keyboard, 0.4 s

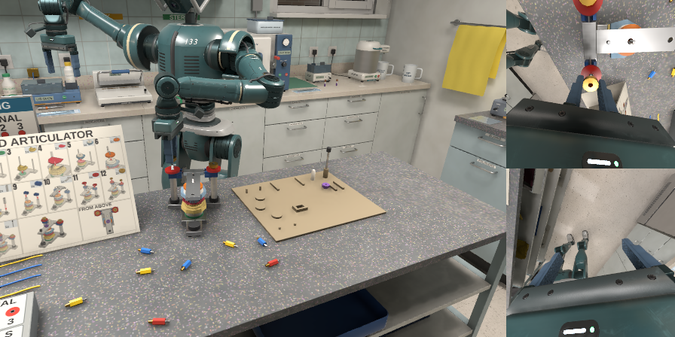R -649 259 1293, 0 100 0, -92 0 40, 110. L -223 430 975, 0 100 1, -13 1 -99, 26. Base. Camera 600, 1 43 90, 100 -3 0

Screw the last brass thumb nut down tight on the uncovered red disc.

L> d1 f9 x26
